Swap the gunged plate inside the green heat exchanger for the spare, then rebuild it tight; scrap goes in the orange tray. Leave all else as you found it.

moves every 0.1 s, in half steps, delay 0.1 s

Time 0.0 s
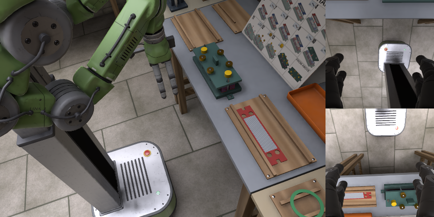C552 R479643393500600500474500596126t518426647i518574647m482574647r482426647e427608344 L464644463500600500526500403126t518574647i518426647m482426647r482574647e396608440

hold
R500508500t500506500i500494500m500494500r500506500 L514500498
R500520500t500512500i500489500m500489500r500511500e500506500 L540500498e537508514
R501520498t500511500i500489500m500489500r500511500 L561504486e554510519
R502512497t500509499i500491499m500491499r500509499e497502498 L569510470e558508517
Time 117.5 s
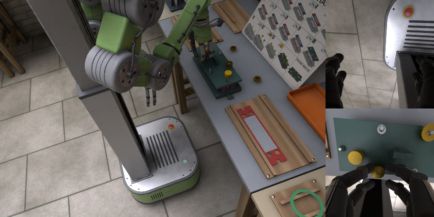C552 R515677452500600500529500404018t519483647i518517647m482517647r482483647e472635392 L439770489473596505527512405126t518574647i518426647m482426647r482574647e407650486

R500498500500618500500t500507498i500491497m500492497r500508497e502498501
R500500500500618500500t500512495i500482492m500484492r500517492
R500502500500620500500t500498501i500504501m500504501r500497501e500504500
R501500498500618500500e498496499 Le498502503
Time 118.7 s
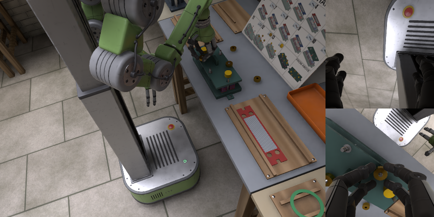C552 R516679452500600500424500565012t519486647i518514646m482514647r482486647e473638393 L439770489473596505527512405126t518574647i518426647m482426647r482574647e407650486

R500514497500572500500t499500500i500495500m500494500r500504501
R501504498500520500500t500498500i500495500m500494500r500505500
R501500498500456500500t500498500i500495500m500495500
R501502498500404500500t500501499i500497499m500498499r500502499
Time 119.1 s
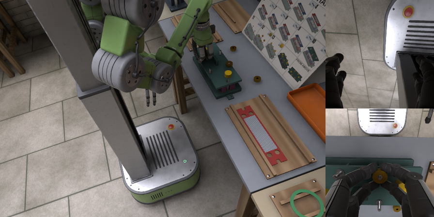C552 R516681452500600500466500594005t518489647i518510647m482508647r482493647e472640393 L439770489473596505527512405126t518574647i518426647m482426647r482574647e407650486

R500500500500380500500t500515493i500479489m500479488r500521488
R501500498500376500500t500528484i500462473m500463472r500538472
R501498498500376500500t500534477i500452458m500454459r500548457
R500496500500376500500t500528480i500460464m500456460r500547458
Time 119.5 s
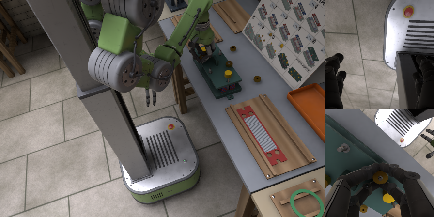C552 R516681452500600500406500534000t519497643i518503644m482504645r482494646e472635392 L439770489473596505527512405126t518574647i518426647m482426647r482574647e407650486

R498496499500376500500t499525483i500462469m500459466r500544464
R498496499500374500500t499528480i500459464m500456461r500546459
R500498497500374500500e498492499
R500498497500376500500i500459463e500504500 Le497500500
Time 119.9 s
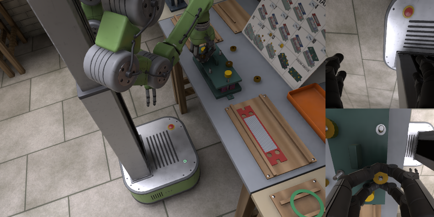C552 R516681453500600500409500457000t520497643i518503644m482504645r482495646e471632391 L439770490473596505527512405126t518574647i518426647m482426647r482574647e407650486

R500498497500376500500
R501496496500376500500e500500500 Le500498500
R501498496500376500500i500458462e500502500
R502498497500378500500e500500500
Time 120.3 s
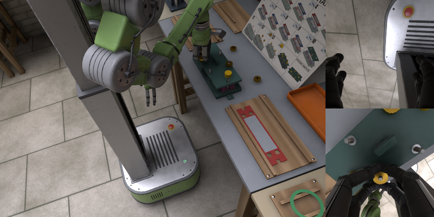C552 R515681453500600500477500403000t520498643i518504645m482503645r482495646e471632391 L439770490473596505527512405126t518574647i518426647m482426647r482574647e407650486

R502498497500376500500e500496500
R504498498500376500500e502500501
R504498498500374500500t498525482e500498500
R503496500500384500500i500457462m500458463r500545461e500500500
